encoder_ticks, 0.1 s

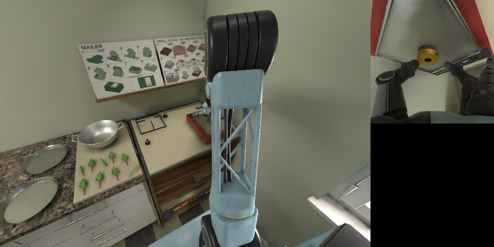R joints 13 18 -18 116 -10 18 -58, 646 -360 143, 35 -36 -86, 77 63 5, 61, tips 0 -44 176, 30 125 157, 0 40 178, -30 125 157. Torso joints 471. Camera 16 164 724, 70 -35 -63, -45 -89 0
2194,2250,1846,3370,1930,2253,1389,61,0,-44,176,30,125,157,0,40,178,-30,125,157,471

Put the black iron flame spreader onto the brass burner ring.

2139,2256,1837,3339,1916,2287,1439,49,0,-39,175,30,122,159,0,32,176,-30,122,159,471
